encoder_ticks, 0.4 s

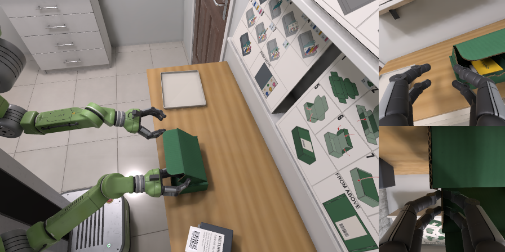R joints -28 -31 35 94 -44 -41 -24, 564 -76 103, 98 -2 -21, 1 100 -1, 0, tips 18 -5 146, 18 7 145, -18 6 145, -18 -6 146. L joints -9 -61 61 102 -1 -43 94, 505 163 137, 92 -2 -40, -15 -94 -31, 44, tips 18 30 147, 18 -30 147, -18 -30 147, -18 30 146. Torso joints 630. Base. Camera 489 -375 862, 14 57 -81, 98 -19 4
1733,1697,2444,3122,1545,1586,1772,0,18,-5,146,18,7,145,-18,6,145,-18,-6,146,1946,1355,2747,3207,2034,1563,3120,44,18,30,147,18,-30,147,-18,-30,147,-18,30,146,630,0,0,2048

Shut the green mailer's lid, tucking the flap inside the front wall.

1733,1696,2445,3124,1545,1588,1773,0,18,22,129,18,-30,119,-18,-29,120,-18,26,125,1942,1352,2983,3166,2234,1128,2889,44,18,30,146,18,-30,146,-18,-30,147,-18,30,146,630,0,0,2048
